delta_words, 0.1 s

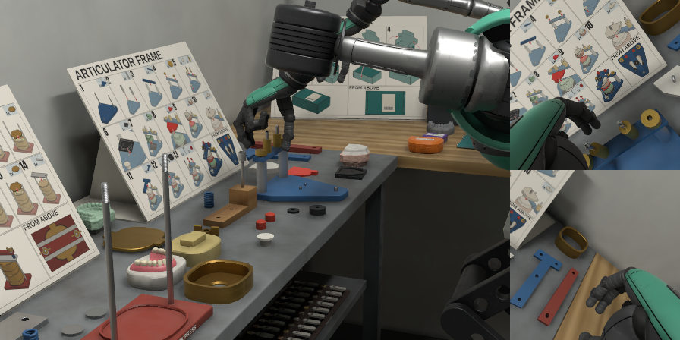R 168 304 1882, 0 100 1, -92 -1 39, 30, tips 15 24 124, 24 69 125, 6 70 125, -10 40 66, -22 39 59. L 18 375 1548, -2 100 -1, 91 1 -41, 59, tips 15 -10 124, 24 -84 125, 6 -84 125, -10 -41 64, -21 -39 56. Base. Camera 479, 0 27 96, 100 1 0

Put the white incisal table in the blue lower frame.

R right 0 open 1t500500500i500500500m500501500r500500499l500500500 L right 0 open 2t500501500i500499500m500499500r500500502l500500502 B500500500
